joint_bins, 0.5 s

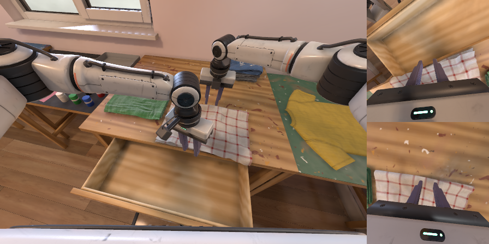R joints 94 13 -107 55 97 -75 -126, 629 -128 874, 13 -3 -99, -22 -98 0, 37. L joints 94 14 -100 103 93 -75 58, 374 -23 871, -2 -9 -100, 51 85 -9, 35. Torso joints 340. Base. Camera 146 1 1304, 63 1 -77, 1 -100 0

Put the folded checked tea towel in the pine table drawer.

121 121 129 115 127 130 124 79 123 87 125 72 130 116 164 79 128 128 128 128
